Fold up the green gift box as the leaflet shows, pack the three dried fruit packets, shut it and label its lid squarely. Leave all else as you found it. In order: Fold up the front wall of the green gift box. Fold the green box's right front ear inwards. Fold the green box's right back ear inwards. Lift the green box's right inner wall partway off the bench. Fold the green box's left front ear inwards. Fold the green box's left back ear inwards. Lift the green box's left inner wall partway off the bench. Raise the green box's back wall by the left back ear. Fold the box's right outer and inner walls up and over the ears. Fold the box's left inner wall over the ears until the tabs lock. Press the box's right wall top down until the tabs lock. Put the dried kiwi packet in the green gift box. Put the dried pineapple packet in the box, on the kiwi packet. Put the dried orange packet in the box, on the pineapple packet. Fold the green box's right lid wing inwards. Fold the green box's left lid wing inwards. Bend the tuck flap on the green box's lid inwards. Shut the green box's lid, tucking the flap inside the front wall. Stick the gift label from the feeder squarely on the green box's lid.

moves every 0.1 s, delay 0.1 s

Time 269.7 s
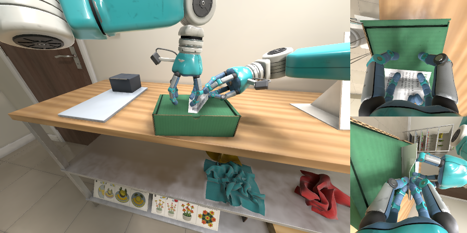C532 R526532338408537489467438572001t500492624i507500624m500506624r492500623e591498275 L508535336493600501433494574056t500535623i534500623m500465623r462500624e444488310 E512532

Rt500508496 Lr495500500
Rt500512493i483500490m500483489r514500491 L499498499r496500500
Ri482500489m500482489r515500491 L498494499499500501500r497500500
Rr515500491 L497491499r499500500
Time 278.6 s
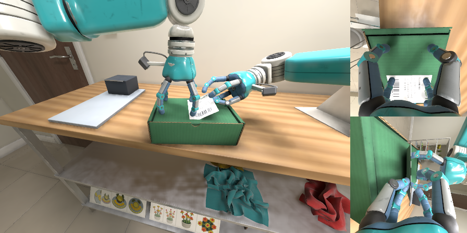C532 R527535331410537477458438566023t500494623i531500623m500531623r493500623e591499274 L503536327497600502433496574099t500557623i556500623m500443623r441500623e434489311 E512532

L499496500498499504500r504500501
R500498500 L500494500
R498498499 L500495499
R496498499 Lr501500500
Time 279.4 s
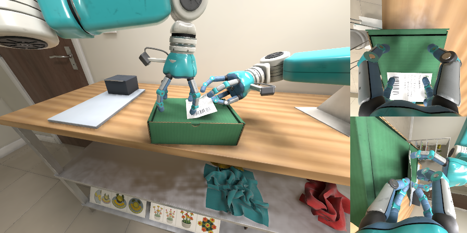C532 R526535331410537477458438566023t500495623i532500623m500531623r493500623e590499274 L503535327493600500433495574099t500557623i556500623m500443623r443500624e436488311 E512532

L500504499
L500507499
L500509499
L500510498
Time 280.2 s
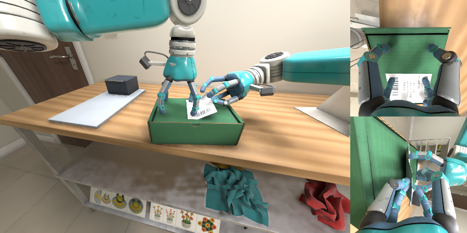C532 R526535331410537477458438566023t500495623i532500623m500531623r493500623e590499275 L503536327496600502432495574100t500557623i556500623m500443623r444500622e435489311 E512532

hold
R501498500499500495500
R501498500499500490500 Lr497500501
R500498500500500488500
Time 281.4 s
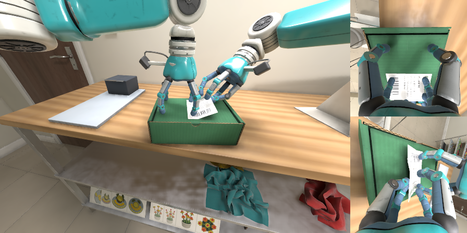C532 R527534331441577476433470567023t500495623i532500623m500531623r493500623e590483280 L503536327496600503432495574100t500557623i556500623m500443623r444500623e435489311 E512532

hold
hold
Lr495500500
R501500501
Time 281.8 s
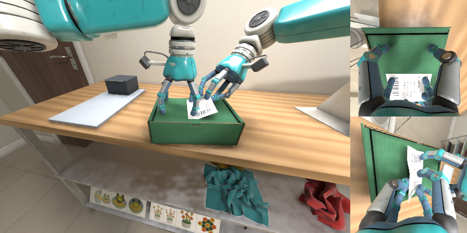C532 R527534331443578475432472567023t500495623i532500623m500531623r493500623e589482280 L503536328496600503433495574100t500557623i556500623m500443623r444500623e435489311 E512532

R502500501500500499500
R503500500
R504500500500500498500
R504501500500500498500
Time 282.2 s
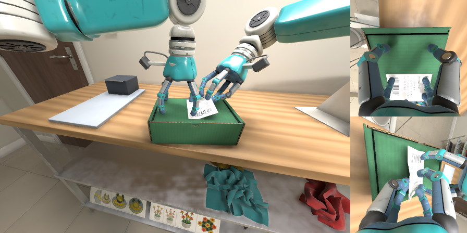C532 R528535331445580475431473568023t500495623i532500623m500531623r493500623e589482280 L503536327496600503433495574100t500557623i556500623m500443623r443500623e435489311 E512532

R504500501
R505499501500500502500
R507499500500500504500
R508499500500500506500
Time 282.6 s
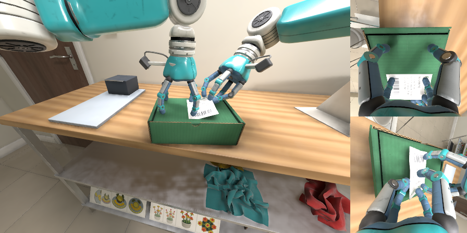C532 R530535331443578475432472567023t500495623i532500623m500531623r493500623e591482280 L503536327496600503433495574100t500557623i556500623m500443623r443500623e435489311 E512532

R505499500
Lr496500501
hold
hold
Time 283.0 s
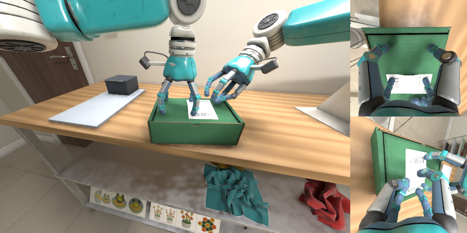C532 R532534331441576475433470567023t500495623i532500623m500531623r493500623e592483279 L503536327496600503433495574100t500557623i556500623m500443623r443500623e435489311 E512532

R497498503505505500500t500496499i487500500m500487500r494500500
R493496505510510501500t500489500i484500500m500485500r490500501
R493495506512512502500m500487500 Lr497500501
R493495506511511502500
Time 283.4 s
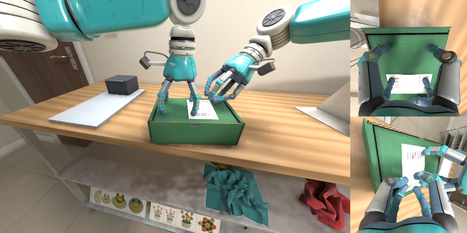C532 R529533333438578492441460571020t500486623i519500624m500519623r486500623e599483276 L503536327496600503433495574100t500557623i556500623m500443623r443500623e435489311 E512532

R493497507509509502500t500498500r498500500
R494500509506506502500
R495503509
R496506508
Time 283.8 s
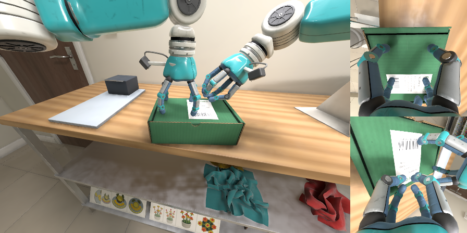C532 R526533337436577505449452572019t500484623i516500623m500516623r484500623e601483275 L503536327496600503433495574100t500557623i556500623m500443623r443500623e435489311 E512532

R498508505
R499508500e499500500
R500505493e506498497
R500503485
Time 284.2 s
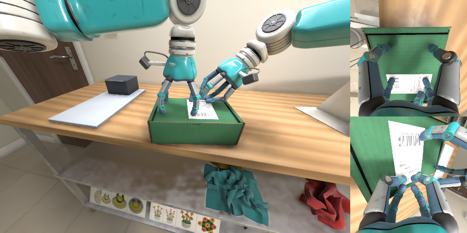C532 R526536337436576506449452571016t500486622i516500623m500516623r486500622e600484275 L503536327496600503433495574100t500557623i556500623m500443623r443500623e435489311 E512532

R500503481
R500503480t500497502r498500501
R500503479
R500503479t500496502r497500502 Lr498500501
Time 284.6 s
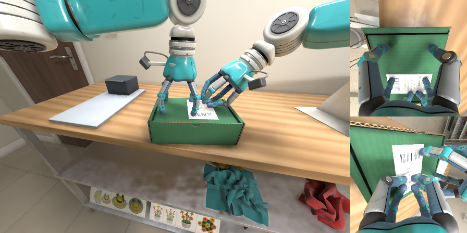C532 R525536329436576506449452571016t500487622i516500623m500516623r486500622e606483272 L503536327496600503433495574100t500557623i556500623m500443623r443500623e435489311 E512532

R500503479t500495502
R500503479t500495502
R500503480t500495502r497500501
R500504483t500494502
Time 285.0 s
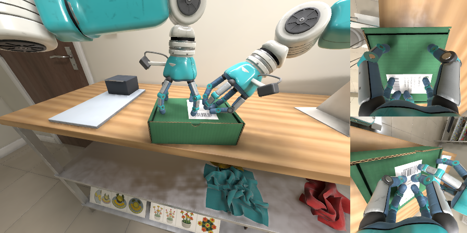C532 R525536322436576506449452571017t500486622i516500623m500516623r485500623e610482270 L503536327496600503433495574100t500557623i556500623m500443623r443500623e435489311 E512532

R500504493r497500501
R501505503
R501504505t500493503r496500502
hold
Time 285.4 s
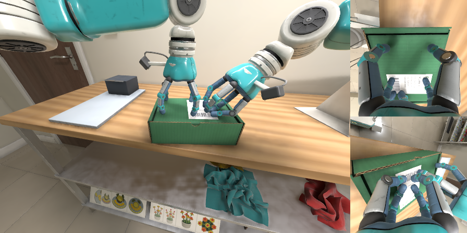C532 R525536320436576505449452572017t500486622i516500623m500516623r486500623e612482269 L503536328496600503432495574100t500557623i556500623m500443623r442500623e435489311 E512532

R501505503
Rr496500502 Lr499500501
Rt500493503r495500502
L500506502495501504500
L501504503492500504500
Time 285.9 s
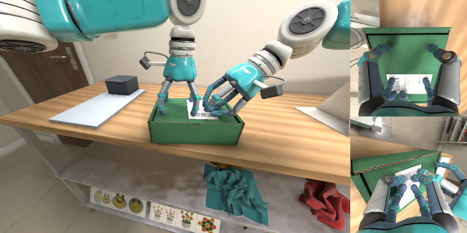C532 R525536320436576505449452572018t500485622i516500623m500516623r485500623e611482269 L503536328496600502433495574100t500557623i556500623m500443623r442500623e436489311 E512532

L501503505491500504500r499500501
Rt500492504 L500503505491500504500
Rr494500502 L500502506492500504500
L499502505492499503500
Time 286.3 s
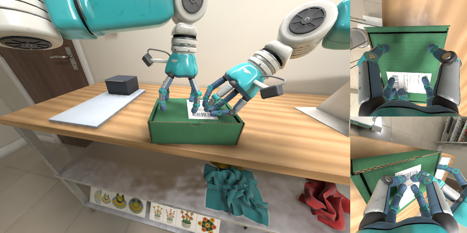C532 R525536320436576505449452572018t500485623i516500623m500516623r485500623e611482269 L504535329493600493433501574100t500557623i556500623m500443623r446500624e439488311 E512532

L498503498r494500500e504495501
Rt500492503r495500501 L498504489r493500500e498493502
L498504483r494500500e497499501
L499504480498500502500r497500500e497503500
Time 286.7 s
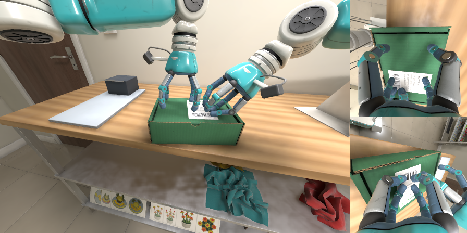C532 R525536320436576505449452572018t500485623i516500623m500516623r484500623e611482269 L504534326493599489432503574100t500557623i556500623m500443623r440500623e438486312 E512532

Re499499501 L499504479r501500500
Rt500491503 L499504479r505500501
L498504479r507500501
L498504479r509500502
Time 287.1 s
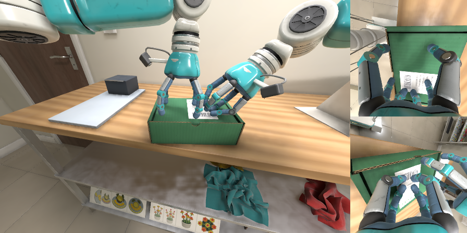C532 R524536320435576505449452572018t500485623i516500623m500516623r484500623e611481269 L504534319492599489432503573100t500557623i556500623m500443623r435500622e437486311 E512532

L498503479r511500502e498500500
Rr496500502 L498503480r512500502e498495501
L498503481r512500502e499496501
Rr497500502 L498502482r511500502
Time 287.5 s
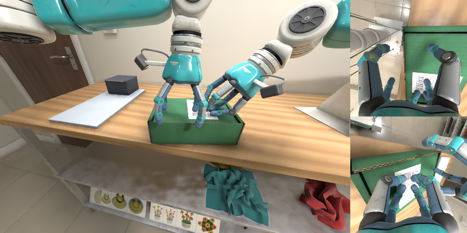C532 R524536320435576505449452572018t500484623i516500623m500516623r484500623e611481269 L503535310492599489432503573100t500557623i556500623m500443623r440500623e435486312 E512532

L497496488r510500501
L496489496
L496483501r499500500
L495482504r495500500e496482503
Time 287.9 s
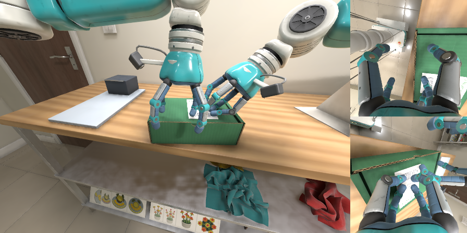C532 R524536320435576505449452572019t500484623i516500623m500516623r484500623e611481269 L502531306491599487432503574100t500557623i556500623m500443623r450500624e434484312 E512532

L492484513502500500500r494500499e492477503
Rr497500501 L491485522504500500500e489481502
L489485528505501499500e488487501
L488485531506501499500r499500500e488488501
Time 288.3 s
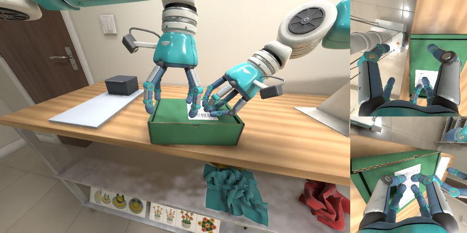C532 R524536320435576505449452572019t500484623i516500623m500516623r484500624e611481269 L499526311491599490432501574100t500557623i556500623m500443623r444500623e431477313 E512532

L488485532506500499500e490486501
L489486530506500499500e490488500
Rt500492503 L493490519e495493500
Le500499500
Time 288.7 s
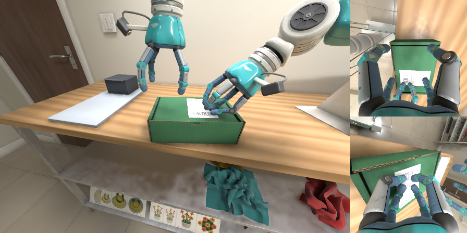C532 R524535320435576505449452572019t500484623i516500623m500516623r484500623e611481269 L494518325493600500433495574100t500557623i556500623m500443623r443500623e426470313 E512532

Rr498500501
Rt500493503
hold
hold
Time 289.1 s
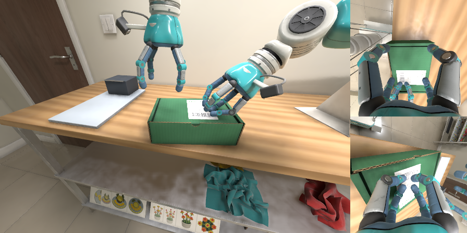C532 R524536320435576505449452572019t500484623i516500623m500516623r484500623e611481269 L494519326493600500433495574100t500557623i556500623m500443623r443500623e426471313 E512532

L500500501
L501501501
hold
Rt500493503 L500499501
hold
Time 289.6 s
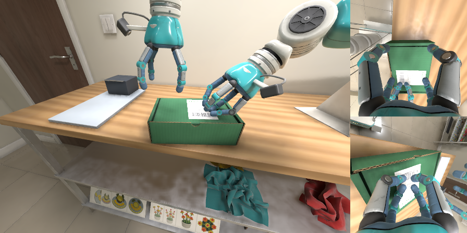C532 R524536320435576505449452572018t500484623i516500623m500516623r484500623e611481269 L494519326493600500433495574100t500557623i556500623m500443623r443500623e426471313 E512532

hold
R499505499t500494503
R496505498
R493505497r498500500
R491504497
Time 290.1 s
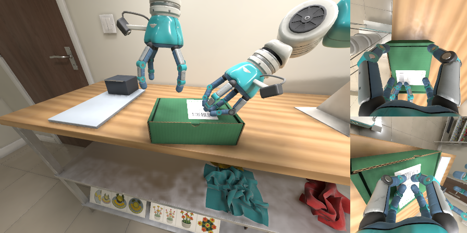C532 R524536320436576505449452572018t500485623i516500623m500516623r485500623e610481270 L494519326493600500433495574100t500557623i556500623m500443623r443500623e426471313 E512532

R493503497
Rt500492503
Rr498500501
hold
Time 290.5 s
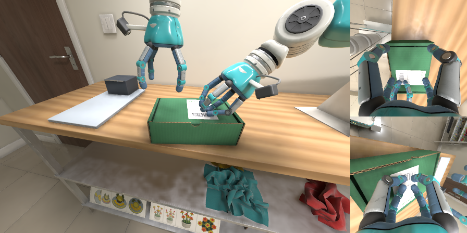C532 R522536319436576506449452572017t500485623i516500623m500516623r484500623e610481270 L494519326493600500433495574100t500557623i556500623m500443623r443500623e426471313 E512532

R498504497
R495504495
R492504493r498500502
R490504493t500492503
R491505494
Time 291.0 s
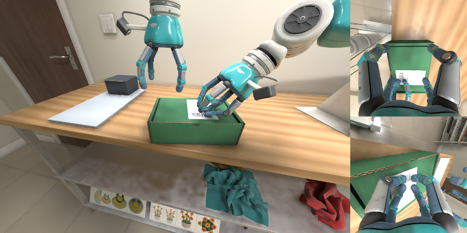C532 R520536318436576506449452572017t500485623i516500623m500516623r485500623e609481271 L494519326493600500433495574100t500557623i556500623m500443623r443500623e426471313 E512532

R494504502
R497504511t500491503
R500504519
R502504521
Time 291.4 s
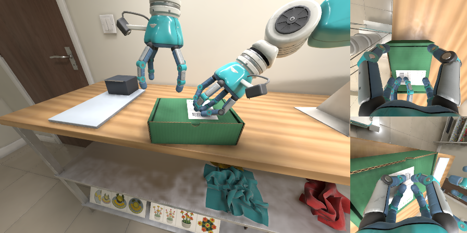C532 R518536322436576505449452572019t500484623i516500623m500516623r484500624e606482273 L494519326493600500433495574100t500557623i556500623m500443623r443500623e426471313 E512532

R502504522t500493502
R502504522
R502504522r497500500
R502504522t500494503
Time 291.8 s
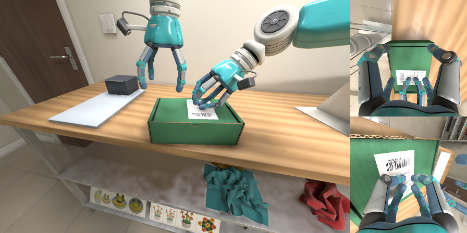C532 R519536331435576505449453572019t500483622i516500623m500516623r485500624e600484275 L494519326493600500433495574100t500557623i556500623m500443623r443500623e426471313 E512532

R502504521501501499500
R502503518t500496502i498500500m500498500r501500500
R503497511t500502499i493500497m500493497r507500497
R505489504t500504498i492500496m500492496r509500496e501490502
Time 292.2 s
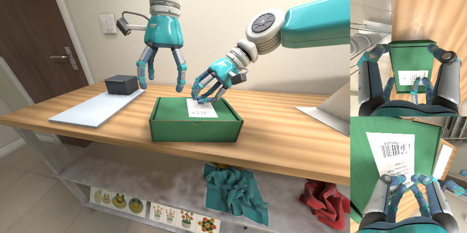C532 R520535338436577505449453572017t500484623i513500623m500514623r485500623e596484277 L494519326493600500433495574100t500557623i556500623m500443623r443500623e426471313 E512532

R507482499501499499500t500501500i502500500m500502500r499500500 L500499499
R511480494503498498500t500499501i505500502m500505502r495500502
R520481487505496495500
R528482481507494493500
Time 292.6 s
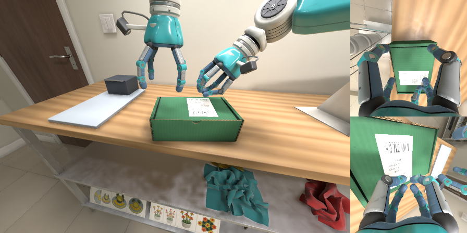C532 R525528336439579507445452568017t500485623i514500623m500515623r485500623e602478275 L494519326493600500433495574100t500557623i556500623m500443623r443500623e426471313 E512532

R532483478507493492500
R533482477507492491500
R533481477508492490500
R532482477507492491500e526478480
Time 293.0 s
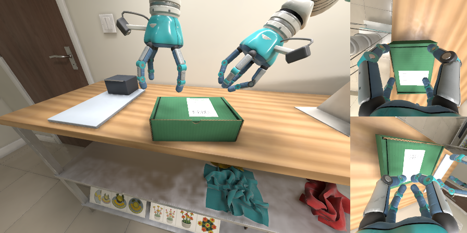C532 R540521327449586510432453556018t500484623i515500623m500515623r484500623e615469267 L494519326493600500433495574100t500557623i556500623m500443623r443500623e426471313 E512532

R532483477506491491500e523479479
R530483479506491491500e520481479
R519489487504495494500
hold
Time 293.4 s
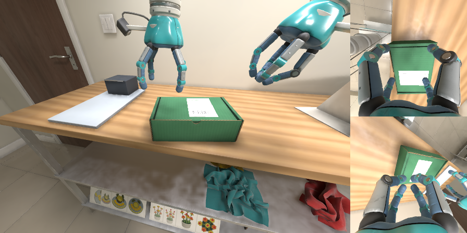C532 R552514319458590513421457544018t500484623i515500623m500515623r484500623e623461259 L494519326493600500433495574100t500557623i556500623m500443623r443500623e426471313 E512532

hold
hold
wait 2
R500499498
hold
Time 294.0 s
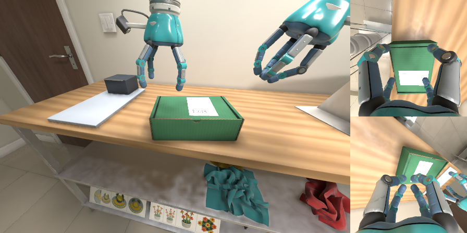C532 R552514319458590512421458544018t500484623i515500623m500515623r484500623e623461259 L494518326493600500433495574100t500557623i556500623m500443623r443500623e426471313 E512532

hold
hold
R504495492502497495500t500491500i509500500m500509500r491500500 L490494492503497499500
R508492486505494491500t500483500i518500500m500517500r483500500 L479489485506494498500
R509489483506493489500t500481500i520500500m500520500r481500500 L474487482506494497500
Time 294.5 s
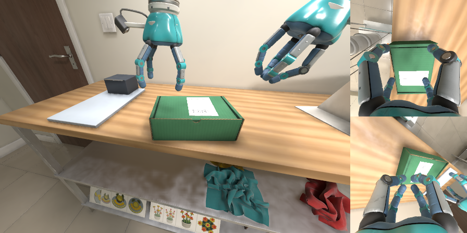C532 R553513316462592513418461541027t500479623i519500623m500519623r480500623e624458257 L491517324494600503431494572100t500557623i556500623m500443623r443500623e420469312 E512532

R509490483505492489500 L475487482506494497500
R511491485505492489500m500508500 L476487484506494497500
R510492486504493489500 L476487484505493497500
R505494490502496493500 L475487483505493497500
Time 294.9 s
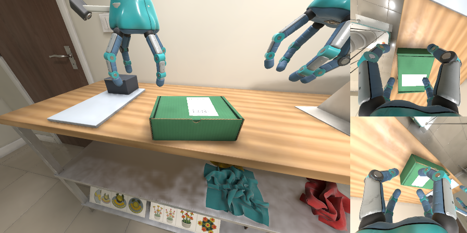C532 R558510310476596517408472528059t500464623i536500623m500536623r464500623e626453254 L480512317498599512424491564100t500557623i556500623m500443623r443500623e407467309 E512532

L477488484505494497500
R501499499 L487493490
L496497496
hold
